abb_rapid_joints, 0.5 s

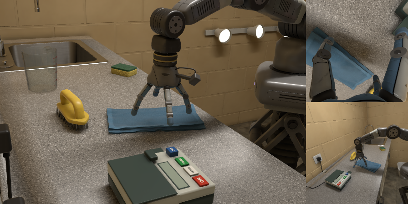R joints -51 63 48 -1 68 23, 362 404 78, 1 1 -100, 88 48 1, 126, tips 0 -73 123, 96 0 108, 0 73 123, -96 0 109. Torso joints 319. Camera 145 1172 428, 28 -88 -38, -95 -32 4
MoveAbsJ [-51.0,63.3,47.8,-0.7,68.1,22.7], vmax, fine, tool0;
g_MoveTo 126.1;
Set_thumb [0.0,-72.6,122.7];
Set_index [95.9,0.0,108.4];
Set_middle [0.0,73.1,123.1];
Set_ring [-95.8,0.0,108.7];
Set_torso [319.3];

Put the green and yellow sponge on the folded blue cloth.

MoveAbsJ [-43.6,48.7,57.4,-0.5,73.2,15.3], vmax, fine, tool0;
Set_index [96.0,0.0,108.3];
Set_middle [0.0,73.0,123.1];
Set_ring [-95.9,0.0,108.1];
